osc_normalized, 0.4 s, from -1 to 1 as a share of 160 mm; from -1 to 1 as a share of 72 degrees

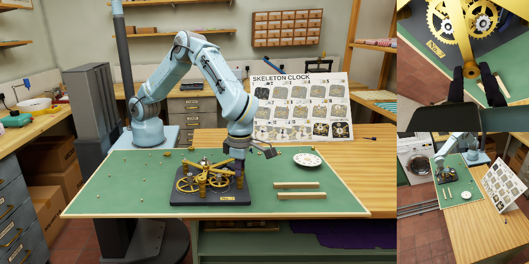R 436 -470 89, 0 1 -100, 38 93 1, 24. Base. Camera 364 -1122 482, -6 92 -38, 100 4 -5

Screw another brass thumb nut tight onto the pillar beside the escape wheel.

[0.002, 0.011, 0.011, 0.002, -0.002, -0.060, 0.60, 0.000, 0.000, 0.000]
